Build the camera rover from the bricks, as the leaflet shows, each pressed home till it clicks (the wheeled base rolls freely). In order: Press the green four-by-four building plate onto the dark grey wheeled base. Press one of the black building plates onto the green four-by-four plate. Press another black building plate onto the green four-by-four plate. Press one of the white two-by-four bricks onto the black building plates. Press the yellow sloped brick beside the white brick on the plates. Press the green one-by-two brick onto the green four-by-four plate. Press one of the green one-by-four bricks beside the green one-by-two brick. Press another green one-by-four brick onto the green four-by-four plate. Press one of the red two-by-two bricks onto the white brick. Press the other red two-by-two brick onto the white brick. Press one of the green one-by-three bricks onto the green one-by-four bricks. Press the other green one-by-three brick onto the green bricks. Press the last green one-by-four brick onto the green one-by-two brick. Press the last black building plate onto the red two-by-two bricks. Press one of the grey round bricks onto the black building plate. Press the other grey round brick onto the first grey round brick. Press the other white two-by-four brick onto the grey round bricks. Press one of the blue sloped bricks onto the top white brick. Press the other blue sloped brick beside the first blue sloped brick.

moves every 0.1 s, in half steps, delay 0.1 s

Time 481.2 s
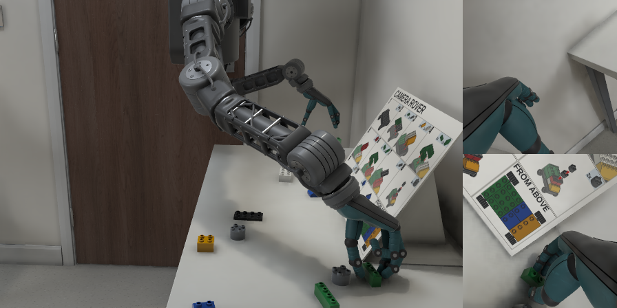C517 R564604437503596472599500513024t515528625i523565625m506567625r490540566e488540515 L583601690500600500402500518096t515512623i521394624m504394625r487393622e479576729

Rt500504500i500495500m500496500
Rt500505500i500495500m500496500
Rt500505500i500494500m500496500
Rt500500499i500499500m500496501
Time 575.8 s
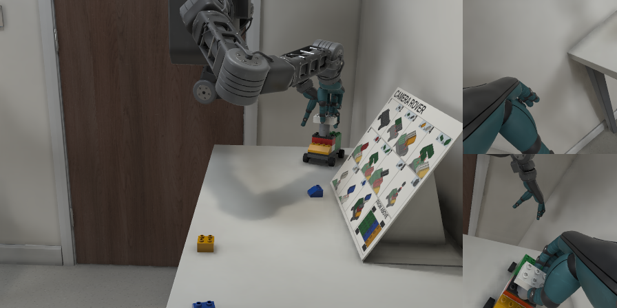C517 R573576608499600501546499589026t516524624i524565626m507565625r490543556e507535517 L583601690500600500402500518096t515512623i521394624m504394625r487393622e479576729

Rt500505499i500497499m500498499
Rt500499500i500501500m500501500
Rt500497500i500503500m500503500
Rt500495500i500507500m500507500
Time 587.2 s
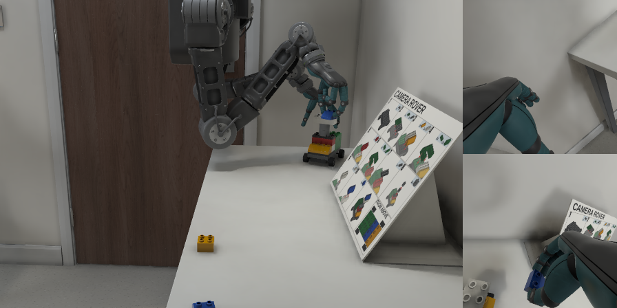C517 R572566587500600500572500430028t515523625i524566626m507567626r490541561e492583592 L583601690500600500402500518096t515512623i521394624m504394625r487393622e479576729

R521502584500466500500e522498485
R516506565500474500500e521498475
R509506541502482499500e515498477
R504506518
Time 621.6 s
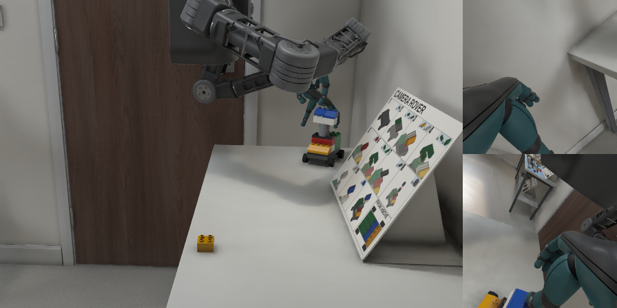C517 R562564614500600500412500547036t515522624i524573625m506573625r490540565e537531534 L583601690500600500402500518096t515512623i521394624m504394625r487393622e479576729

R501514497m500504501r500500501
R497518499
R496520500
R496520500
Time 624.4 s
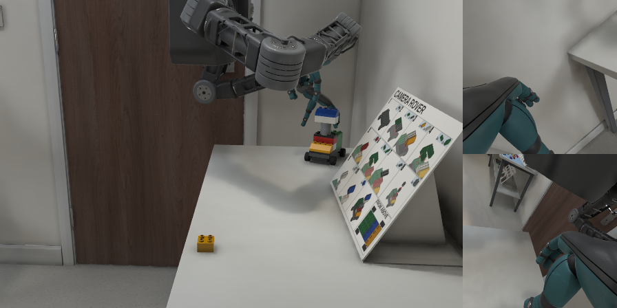C517 R555560609500600499427501569059t515510624i523584625m506584625r490540566e528528525 L583601690500600500402500518096t515512623i521394624m504394625r487393622e479576729

R463504480501534502500
R464506477501534502500
R464506477500536500500
R464506477500536500500
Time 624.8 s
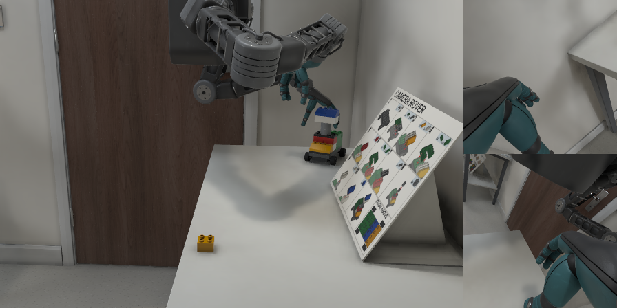C517 R547561604500600500447500585059t515510624i523584625m506584625r490540566e514526516 L583601690500600500402500518096t515512623i521394624m504394625r487393622e479576729

R464506479500534500500
R470504483500528500500
R479502489500520500500
R489502493
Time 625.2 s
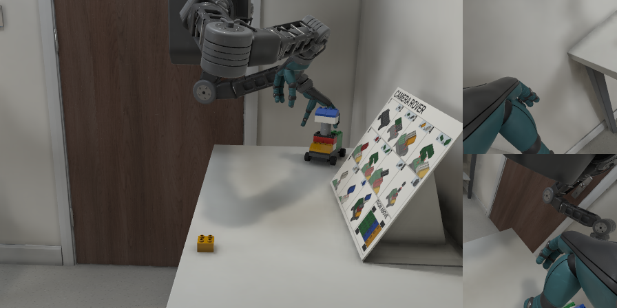C517 R540562601500600500468500595059t515510624i523584625m506584625r490540566e498520509 L583601690500600500402500518096t515512623i521394624m504394625r487393622e479576729

hold
hold
hold
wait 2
R500500500500502500500
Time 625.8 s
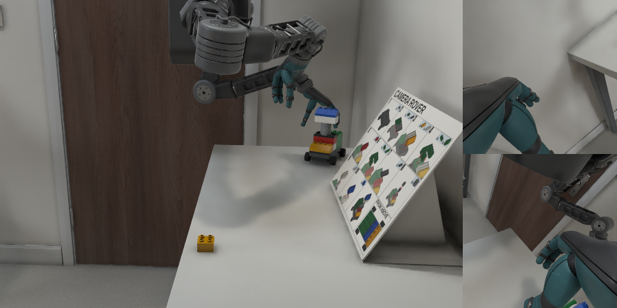C517 R539562600500600500470500595059t515510624i523584625m506584625r490540566e495518508 L583601690500600500402500518096t515512623i521394624m504394625r487393622e479576729

hold
R500500500
hold
hold
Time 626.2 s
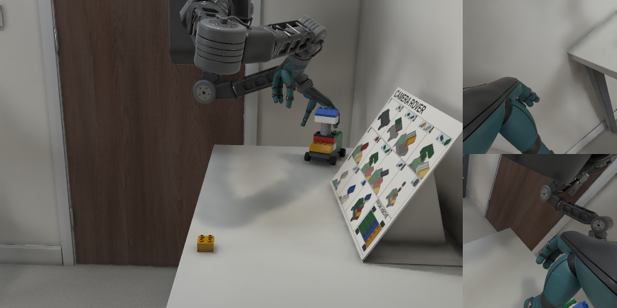C517 R539562600500600500471500596059t515510624i523584625m506584625r490540566e495518508 L583601690500600500402500518096t515512623i521394624m504394625r487393622e479576729

hold
hold
hold
hold
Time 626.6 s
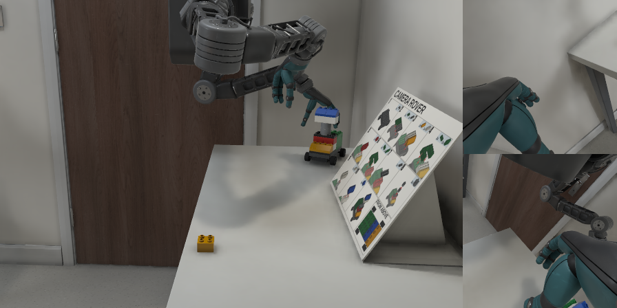C517 R539562600500600500471500596059t515510624i523584625m506584625r490540566e495518508 L583601690500600500402500518096t515512623i521394624m504394625r487393622e479576729

hold
hold
hold
hold
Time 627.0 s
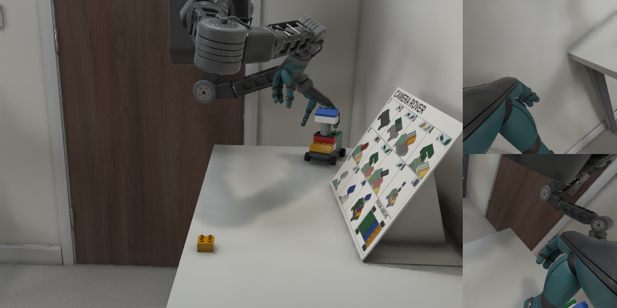C517 R539562600500600500471500596059t515510624i523584625m506584625r490540566e495518508 L583601690500600500402500518096t515512623i521394624m504394625r487393622e479576729

done
